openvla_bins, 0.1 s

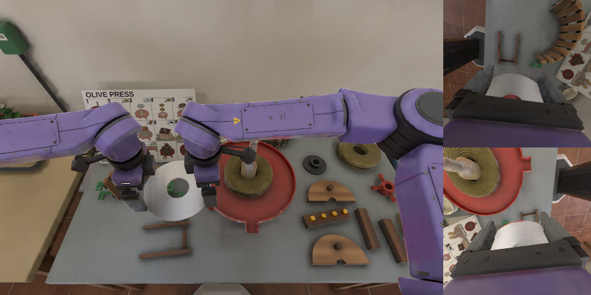R -29 90 533, 3 61 79, 8 79 -61, 94. L -192 99 526, -3 63 78, -6 -78 62, 94. Base. Head 0 52. Camera 756, 0 -62 -79

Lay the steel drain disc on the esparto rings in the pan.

137 117 123 128 129 129 255 137 116 123 128 130 129 255 128 128 128 128 128
